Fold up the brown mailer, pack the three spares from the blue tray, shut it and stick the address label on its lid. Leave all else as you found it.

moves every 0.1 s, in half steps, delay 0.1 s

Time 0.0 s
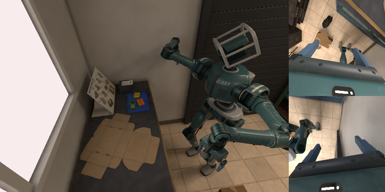C540 R564682601500600500457500590110e535624531 L566684343499600500456500590110e640644342

hold
R500496500 L500496500
R500484500e500484500 L500484500e500484500
R500466500e500466500 L500466500e500466500
R500452500e500454500 L500452500e500454500
R500446500e502452500 L500446500e500452502
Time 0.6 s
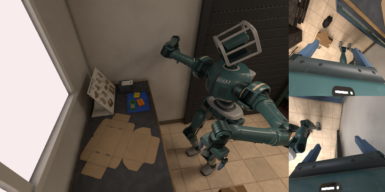C540 R564675601500600500457500590110e535618531 L566677343499600500456500590110e640638342

R500452500e502456500 L500452500e500456500
R500458500e500458500 L500458500e500460500
R500460500e500458500 L500460500e500458500
R500460500e500458500 L500460500e500458500
R500460500e500460500 L500460500e500460500
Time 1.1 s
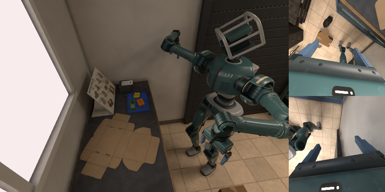C540 R564663601500600500457500590110e536607531 L566665343499600500456500590110e640626342

R500468500e498464501 L500468500e502462499
R500482500e498474501 L500482500e502474499
hold
hold
hold
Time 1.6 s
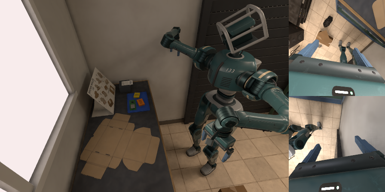C540 R564659601500600500457500590110e535601531 L566661343499600500456500590110e640621342

hold
hold
B506502496
R500500500 B518506487
B534510475
B546514467
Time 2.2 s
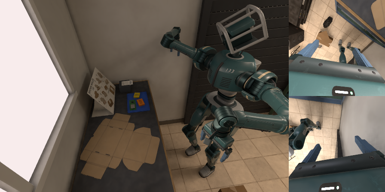C540 R565659600500600500459500591110e532601530 L560660342499600500458500591110e630621337

B551515463
B548515465
B539512471
B525508481
L504498501 B511503491
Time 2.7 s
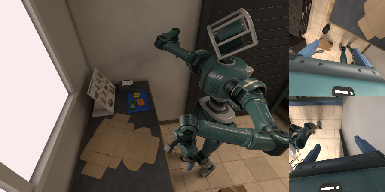C540 R561659591500600500469500595110e523601527 L527661335499600500469500595110e600621325

B511505492
B522511483
B537518472
B546522466
B549523465
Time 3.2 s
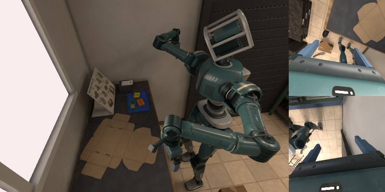C540 R560659586500600500476500597110e516601523 L508661333499600500476500597110e576621316

B544520468
B532515476
B517508487
hold
hold
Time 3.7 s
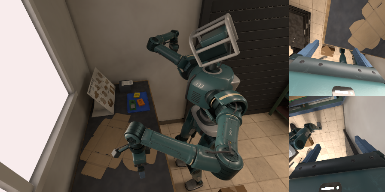C540 R556659577501600500485500599110e509601520 L482661330500600500484500599110e554621309

hold
hold
hold
hold
hold
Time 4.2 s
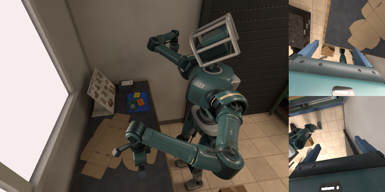C540 R557659578500600500485500599110e509601520 L484661330499600500484500599110e554621309

hold
hold
L497502503502498500500
L495502511504494501500
L492504516503492503500
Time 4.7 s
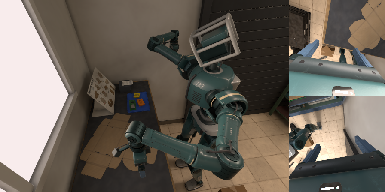C540 R557659578500600500485500599110e509601520 L483661331499600501483499599110e554621309

L489504520505488503500
L486506523507486504500
L482506529509484504500e490496506
L481506534511480505500e495494505
L480506538514476503500e495496505
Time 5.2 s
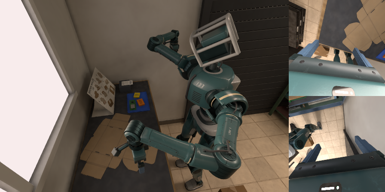C540 R557659578500600500485500599110e509601520 L480662337495600507471492595110e552621310

L479508542517474504500e488504505
L478508548518472502500e490502506
L477508552520468503500e488500507
L473506557522466501500e485502509
L474506562525464500500e485502509
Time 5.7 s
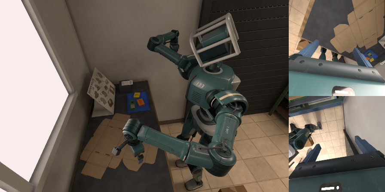C540 R557659578500600500485500599110e509601520 L474664350489597521448476582110e549621312

L473504565528460497500e485498511
L473504567530456495500e483504510
L472500571533454492500e483502512
L473500574534452488500e483504512
L471496575537450485500e482500514
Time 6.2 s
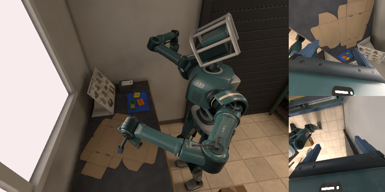C540 R557659578500600500485500599110e509601520 L467665368482589541420462547110e544622315

L472494578540448481500e482502514
L472492578543446478500e482504514
L472492578544446474500e482506514
L471490575545444470500e480508515
L471488573548444465500e479506517
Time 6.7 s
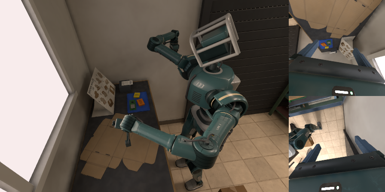C540 R557659578500600500485500599110e509601520 L459663388474574561404474490110e539623319

L470486571551442461500e481502518
L468486568552442457500
L469484564555444454500
L468486560556444450500
L467488556559444447500
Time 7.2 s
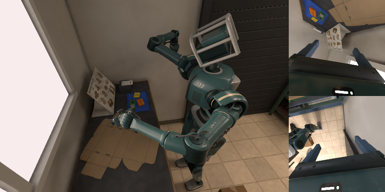C540 R557659578500600500485500599110e509601520 L452660405464556575419521445110e534624323

L467488549559444445500
L466492545562446441500
L466494539562446441500
L465500532563448439500
L465500526565450440500
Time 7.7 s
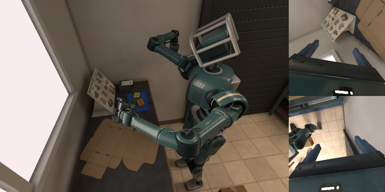C540 R557659578500600500485500599110e509601520 L443657418448535578477582448110e529625329

L466508522567450440500
L466512514567448440500
L468516511568450441500e484514523
L472520505568450445500e483512525
L473524501569450447500e485506525
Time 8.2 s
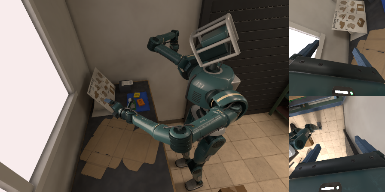C540 R557659578500600500485500599110e509601520 L433660423428523566544588517110e523628337

L476530496568450449500e485506527
L479532493568450451500e485508527
L483538487569450454500e485512527
L484540483570446458500e487510528
L483542479570440458500e485510533
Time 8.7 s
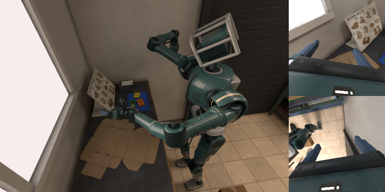C540 R557659578500600500485500599110e509601520 L427669421413524544549532581110e519631344

L484548475575432457500e484514539
L488552474572426458500e482518545
L498556477564428460500e484518546
L508558484551434459500e486518546
L520556493543442461500e490518541
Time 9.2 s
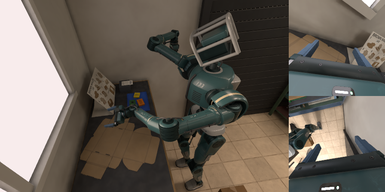C540 R557659578500600500485500599110e509601520 L424683415410543506490464593110e515635356

L532554502536448462500e489518543
L541554510531454460500e492518539
L547552520525460459500e494520540
L553548526523466458500e495516536
L558540531520470460500e498512531
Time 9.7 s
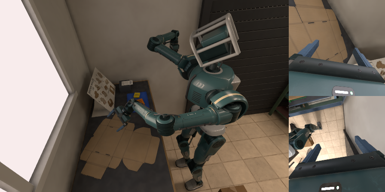C540 R557659578500600500485500599110e509601520 L433696417430571489442453567110e514640364

L560536534518474459500e498512532
L561532536518478461500e496512532
L561526536516480463500e500510525
L561520536513482464500e499510527
L557514537512486468500
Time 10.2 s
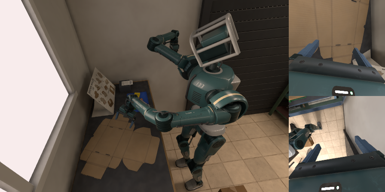C540 R557659578500600500485500599110e509601520 L449705426463592490414471543110e513643372

L551510534511488472500
L548508531509490473500
L541504527508492475500
L535502523507494479500e501500513
L529502518506496485500
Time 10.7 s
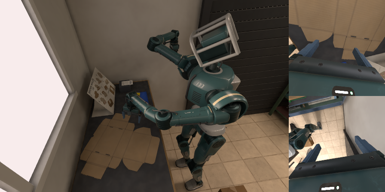C540 R557659578500600500485500599110e509601520 L463707435491600497405493531110e513646378

L523500514503498488500
L516500510502498490500
L509500506
L503500503
hold
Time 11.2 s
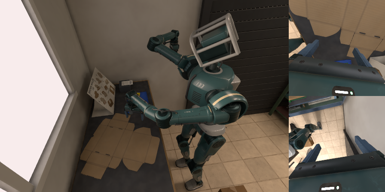C540 R557659578500600500485500599110e509601520 L467707438500600500404500529110e514646379

hold
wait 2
R502500500500502498500
R504498501502506499500
R504498501502508499500
R504496501503508497500e492514500
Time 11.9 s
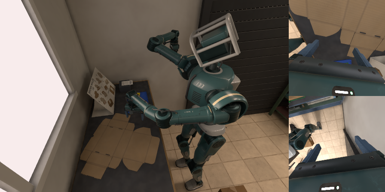C540 R558659578501600501488499599110e509602520 L467707438500600500404500529110e514646379

R506496501503510495500
R508496502505512495500e490520499
R510494502507514496500e490524499
R510492502507514496500e490524499
R510492502508516494500e490526499
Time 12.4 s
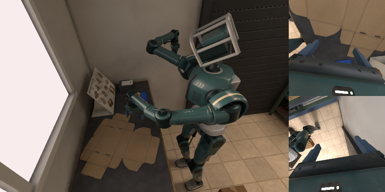C540 R560657579506600506499494600110e506607520 L467708438500600500404500529110e514646379

R510492502510518494500e488528497
R509490504510520492500e490532499
R509488504512520493500e488538499
R511486505514522493500e488540499
R512484503514524493500e490538499
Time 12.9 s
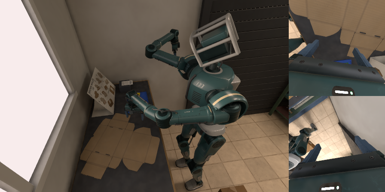C540 R562655580513598514514484598110e504614519 L467707438500600500404500529110e514646379

R509482504517524492500e492542500
R509482506518524492500e490552499
R507480506520524493500e490554498
R507478506522524493500e496552501
R505476505524522494500e498554501
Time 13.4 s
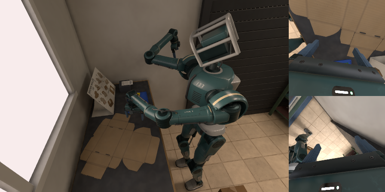C540 R565649581525593527536465587110e501629519 L467708438500600499404500529110e514646379

R503474505526522494500e500562502
R499472504528522495500e502562500
R497472505530522495500e506564501
R493470504533520494500e508568500
R489470503532518496500e514568503
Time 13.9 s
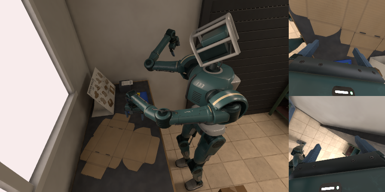C540 R564641582537581545549442565110e502646519 L467708438500600499404500529110e514646379

R485470502534514496500e519568505
R483470502536512497500e522568503
R477472500535510499500e526570504
R471472499535508499500e533568508
R468474498537504499500e537570507
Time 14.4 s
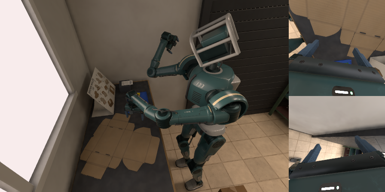C540 R560634582544564562553425540110e506661520 L467707438500600500404500529110e514646379

R464478495537502499500e542568506
R458482494535498501500e548566508
R455486491535494501500e553564509
R452494488532490502500e559562511
R448500487531488502500e565560512
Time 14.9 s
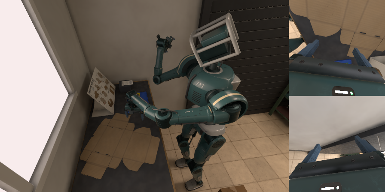C540 R547629580542538582552415512110e522682523 L467707438500600500404500529110e514646379

R446508484529484501500e569554513
R445516482525482500500e573550512
R444526478520478501500e577544513
R444534476518476501500e583538513
R447542472515474498500e587534514
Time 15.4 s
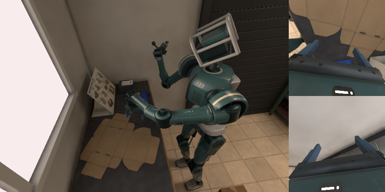C540 R532634575526518595552414502110e542695526 L467707438500600500404500529110e514646379

R444548469514472495500e589526516
R431548464517466488500e590518519
R400536456531456477500e585506523
R364514441548448467500e562494526
R334494421562444458500e529488524
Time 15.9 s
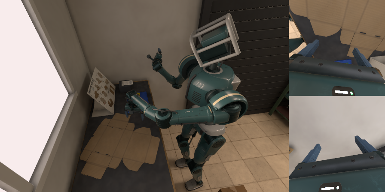C540 R509643564492492599537407495110e564699532 L468707438500600500404500529110e514646379

R323488394573440455500e505484522
R324496365580440454500e493484521
R336514341584440453500e486484521
R354532325588442452500e484480523
R379548319593446451500e481476526
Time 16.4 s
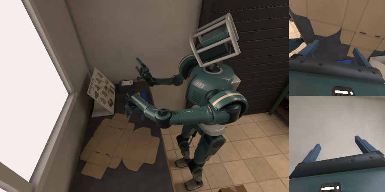C540 R469645532439451563515416448110e563696536 L467708438500600499404500529110e514646379

R402554325600454455500e477472527
R423552340607464461500e472468530
R442544362615472471500e469462531
R457530386621478485500e469458533
R469518410620484497500e469454533
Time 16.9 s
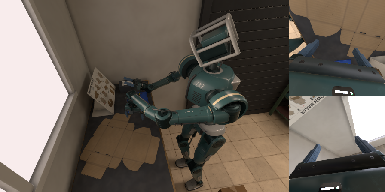C540 R448659490411455489520485403110e557689542 L467707438500600499404500529110e514646379

R478508431617486509500e469454531
R485500447613488516500e472454528
R491496461608488523500e475454527
R499494471602484530500e477452525
R505498481597482533500e482454522
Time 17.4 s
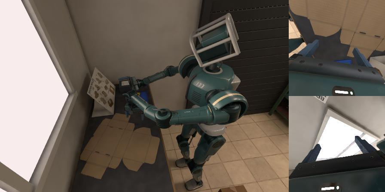C540 R444662475419482444525576440110e549678549 L467707438500600499404500529110e514646379

R506500491595482534500e484454521
R513500497590478535500e487456519
R515504506588476537500e491458518
R517506513586472536500e494458517
R522506520582468535500e494458515
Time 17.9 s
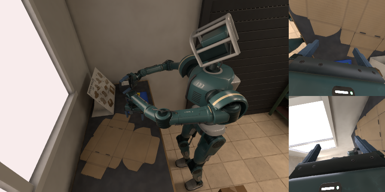C540 R447662474433514427498598521110e546666555 L467707438500600500404500529110e514646379

R526506527578466534500e498458516
R529504534576464536500e499458514
R529502540572460533500e502460515
R532502545569458530500
R537502549567456527500
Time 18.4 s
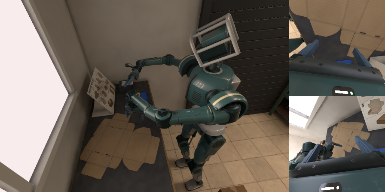C540 R455664484450550429451551571110e546653560 L467707438500600500404500529110e514646379

R541500551564454524500
R546498557563452520500e510462511
R551500560563450514500e510458511
R559506560559452504500e508460508
R560518548549464492500e505472505
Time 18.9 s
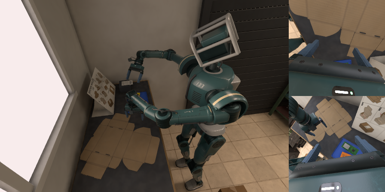C540 R468664499467579448417502556110e548642563 L467708438500600500404500529110e514646379

R551532525535486482500e500484502
R535540501520506478500e490496498
R523544481508520477500e483504494
R516544471503528480500e483506494
R514540468501530482500e483504494
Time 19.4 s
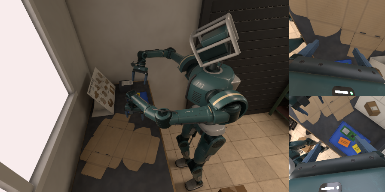C540 R477674500481592465421507561110e546641562 L467707438500600499404500529110e514646379

R515536467500530484500e483502494
R514534468500528484500e483502494
R514532470500526485500e485504494
R514530470499526487500e485500494
R513528472501524488500e483498494
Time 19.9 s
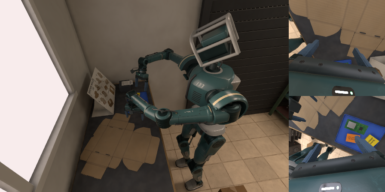C540 R481683491485594469441517579110e542641560 L467708438500600499404500529110e514646379

R514526477501522490500e485502492
R516524479501522490500e489498495
R515522481502520492500e489496495
R513520483502518492500e485498492
R512518484502518492500e489500495
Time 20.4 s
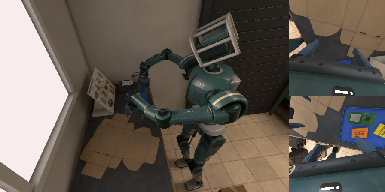C540 R484689486488596473459520589110e538641559 L467707438500600500404500529110e514646379

R512516486501516494500e491500496
R512516486501514494500e492496498
R511514488501514494500e491498496
R511512490501512496500e493494496
R510510492501510496500
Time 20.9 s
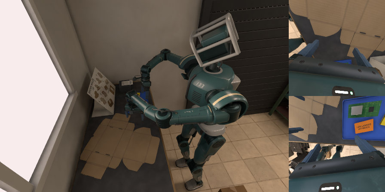C540 R487693483489596476473521594110e536640557 L467707438500600500404500529110e514646379

R508508494501508496500
R507508496501508496500
R505506495500506498500
R505504497500506498500
R502504499
